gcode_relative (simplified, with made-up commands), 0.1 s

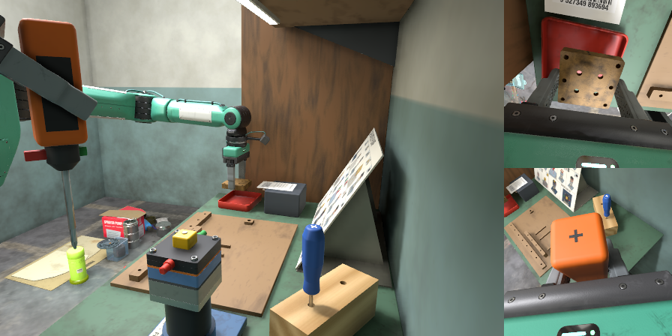R 538 -240 370, 61 53 -60, 66 -75 0, 42. L 602 477 81, -1 1 -100, -26 -96 0, 75. Base. Camera 736 -549 387, -8 97 -24, 100 8 1

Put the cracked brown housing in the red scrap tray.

T1 G91 G1 X0.0 Y0.0 Z0.0 A0.0 B0.0 C0.0 S32.0
T2 G91 G1 X1.7 Y1.8 Z-0.5 A-0.1 B-0.1 C-0.5 S65.4
